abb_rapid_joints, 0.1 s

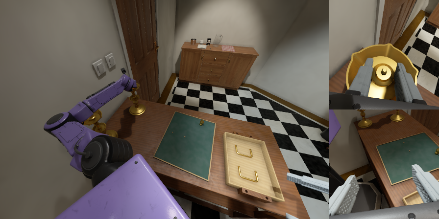R joints 145 77 41 126 -6 -71 123, 373 -142 370, -13 83 -55, 97 21 9, 94. L joints 118 117 66 104 18 71 37, 391 747 261, 43 66 -61, 84 -54 0, 39. Torso joints 817. Base. Head 48 46. Camera 104 59 734, 47 51 -72, 74 -67 0
T_ROB_R: MoveAbsJ [144.9,76.7,41.1,125.6,-6.1,-70.7,122.6], vmax, fine, tool0;
T_ROB_R: g_MoveTo 94.0;
T_ROB_L: MoveAbsJ [117.8,117.0,66.0,103.9,17.6,70.6,37.1], vmax, fine, tool0;
T_ROB_L: g_MoveTo 39.1;
Set_torso [817.3];
Set_base [0.0,0.0,0.0];
Set_head [47.7,46.2];

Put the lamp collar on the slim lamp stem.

T_ROB_R: MoveAbsJ [144.9,76.6,41.2,125.6,-6.0,-70.7,122.6], vmax, fine, tool0;
T_ROB_L: MoveAbsJ [117.8,117.1,65.8,103.8,17.6,70.4,37.2], vmax, fine, tool0;
T_ROB_L: g_MoveTo 50.1;
